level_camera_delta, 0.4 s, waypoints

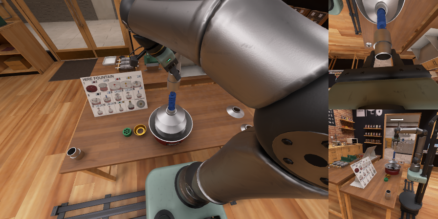R 41 249 394, 49 85 22, -41 0 91, 46. Base. Camera 710, 0 77 64, 100 0 0

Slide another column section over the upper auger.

R499616501501500500490 B500500500
